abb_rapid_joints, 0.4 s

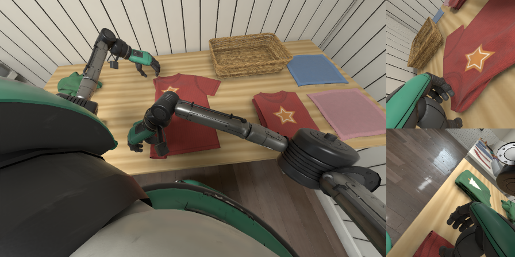R joints 64 -10 -88 90 76 -62 -29, 189 273 60, -2 3 -100, -55 83 3, 42, tips 14 18 124, 21 76 125, 4 76 125, -13 76 122, -28 78 109. L joints 34 47 4 63 75 -82 -83, 534 505 57, 19 9 -98, -55 83 -3, 43, tips 14 -18 124, 21 -76 125, 4 -76 125, -12 -76 122, -28 -78 109. Torso joints 256. Base. Head 26 54. Camera 111 32 492, 43 25 -87, 43 -90 -5
T_ROB_R: MoveAbsJ [64.2,-10.5,-88.0,89.9,75.9,-62.5,-29.2], vmax, fine, tool0;
T_ROB_R: g_MoveTo 42.3;
T_ROB_R: Set_thumb [14.5,18.4,124.2];
T_ROB_R: Set_index [21.2,75.7,124.9];
T_ROB_R: Set_middle [3.8,75.7,125.0];
T_ROB_R: Set_ring [-12.9,76.3,121.8];
T_ROB_R: Set_little [-27.9,78.3,109.5];
T_ROB_L: MoveAbsJ [33.5,47.4,4.3,62.7,75.1,-81.8,-82.9], vmax, fine, tool0;
T_ROB_L: g_MoveTo 42.7;
T_ROB_L: Set_thumb [14.5,-18.0,124.3];
T_ROB_L: Set_index [21.2,-75.6,124.9];
T_ROB_L: Set_middle [3.6,-75.8,125.0];
T_ROB_L: Set_ring [-12.3,-76.3,121.6];
T_ROB_L: Set_little [-27.9,-78.0,109.5];
Set_torso [256.1];
Set_base [0.0,0.0,0.0];
Set_head [25.7,54.3];

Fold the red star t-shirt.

T_ROB_R: MoveAbsJ [65.6,-8.7,-85.9,92.7,77.2,-64.4,-28.5], vmax, fine, tool0;
T_ROB_R: g_MoveTo 42.4;
T_ROB_R: Set_thumb [14.6,18.1,124.2];
T_ROB_R: Set_index [21.2,75.8,124.9];
T_ROB_R: Set_middle [3.8,75.3,124.9];
T_ROB_R: Set_ring [-12.9,76.5,121.8];
T_ROB_R: Set_little [-27.9,78.5,109.5];
T_ROB_L: MoveAbsJ [35.1,47.5,3.6,64.7,74.6,-83.0,-79.9], vmax, fine, tool0;
T_ROB_L: g_MoveTo 42.8;
T_ROB_L: Set_thumb [14.6,-17.7,124.3];
T_ROB_L: Set_index [21.1,-75.4,124.9];
T_ROB_L: Set_middle [3.7,-75.9,124.9];
T_ROB_L: Set_ring [-12.3,-76.1,121.6];
T_ROB_L: Set_little [-27.9,-78.1,109.5];
